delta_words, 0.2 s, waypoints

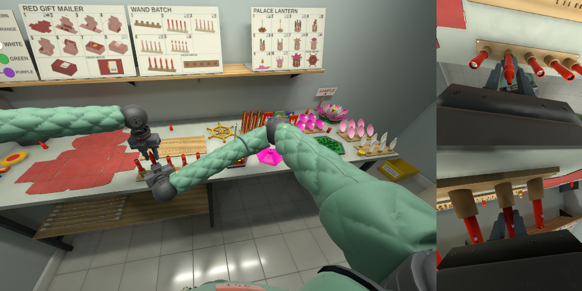R -298 541 456, -52 31 80, -84 0 -54, 18. L -300 484 460, 0 100 0, 100 0 7, 33. Base. Camera 613, 0 67 75, 100 0 0

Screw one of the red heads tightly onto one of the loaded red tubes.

R right 0 close 18 L right 0 ccw 28 B500500500
